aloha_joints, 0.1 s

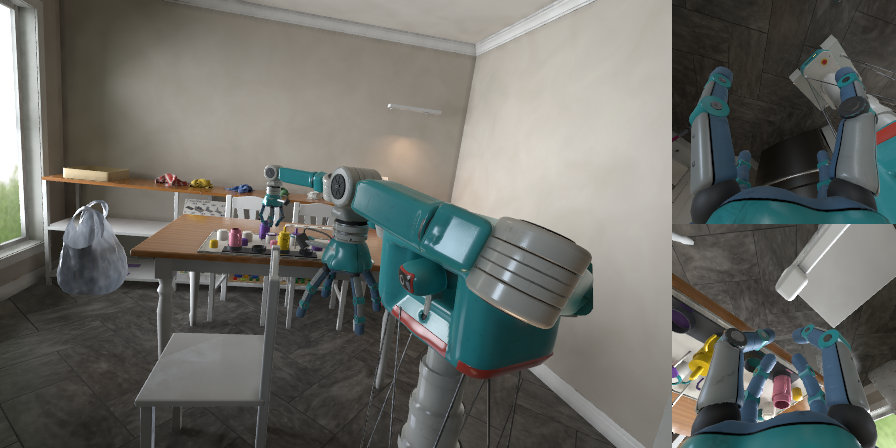R joints 67 100 -77 37 111 -92 -28, 300 -803 194, 0 1 -100, 95 -32 -1, 31, tips 0 -22 123, 22 0 123, 0 22 123, -22 0 123. L joints 98 52 -65 110 -73 98 -9, 397 132 247, 0 0 -100, 0 -100 0, 126, tips 0 73 123, 73 0 123, 0 -73 123, -73 0 123. Torso joints 357. Base. Camera 665 658 509, -41 -89 -19, -91 39 12
[1.714, 0.902, -1.128, 1.919, -1.268, 1.707, -0.150, 1.00, 0.000, 0.073, 0.123, 0.073, 0.000, 0.123, 0.000, -0.073, 0.123, -0.073, 0.000, 0.123, 1.164, 1.738, -1.346, 0.646, 1.936, -1.606, -0.483, 0.25, 0.000, -0.022, 0.123, 0.022, 0.000, 0.123, 0.000, 0.022, 0.123, -0.022, 0.000, 0.123, 0.357, 0.000, 0.000, 0.000]

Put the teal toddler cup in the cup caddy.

[1.716, 0.901, -1.128, 1.920, -1.269, 1.707, -0.147, 1.00, 0.000, 0.073, 0.123, 0.073, 0.000, 0.123, 0.000, -0.073, 0.123, -0.073, 0.000, 0.123, 1.163, 1.734, -1.346, 0.638, 1.938, -1.607, -0.488, 0.25, 0.000, -0.022, 0.123, 0.022, 0.000, 0.123, 0.000, 0.022, 0.123, -0.022, 0.000, 0.123, 0.357, 0.003, 0.005, -0.128]
